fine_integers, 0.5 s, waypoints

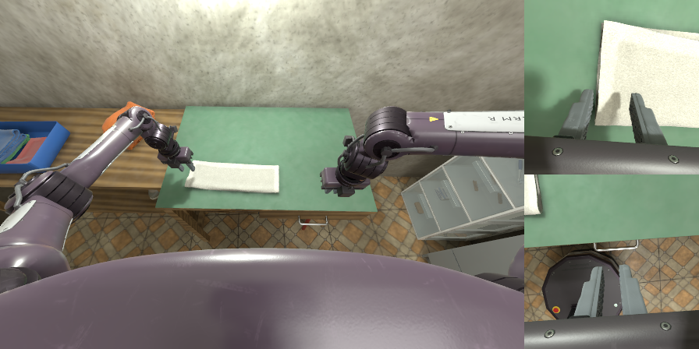R 381 -215 213, 14 0 -99, -1 -100 0, 16. L 548 311 66, 3 -11 -99, -4 -99 10, 38. Base. Head 0 60. Camera 123 0 759, 50 0 -87, 0 -100 0
38055,-21454,21272,-31329,127,-2200,1561,54812,31070,6624,30348,-656,501,3757,0,0,0,-12,10481

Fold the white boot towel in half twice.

38041,-21421,21274,-31326,119,-2195,1561,55653,31030,1940,30346,-643,509,3757,0,-5,2,5,10474
